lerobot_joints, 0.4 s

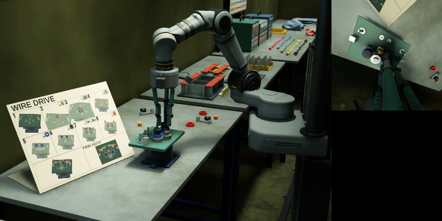R joints 36 -78 24 88 -24 82 -39, 466 155 142, -1 -2 -100, 85 -53 0, 27. Torso joints 716. Base. Camera 180 1736 699, 17 -94 -31, -98 -18 1
{"j1.pos": 36.1, "j2.pos": -78.1, "j3.pos": 23.9, "j4.pos": 88.0, "j5.pos": -23.8, "j6.pos": 81.6, "j7.pos": -39.1, "grip.pos": 21, "t1.pos": 716.0, "forward.pos": 0.0, "left.pos": 0.0, "turn_left.pos": 0.0}

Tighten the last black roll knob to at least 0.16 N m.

{"j1.pos": 37.2, "j2.pos": -79.3, "j3.pos": 24.2, "j4.pos": 87.5, "j5.pos": -23.6, "j6.pos": 81.0, "j7.pos": 11.9, "grip.pos": 13, "t1.pos": 715.9, "forward.pos": 0.0, "left.pos": -0.1, "turn_left.pos": 0.0}
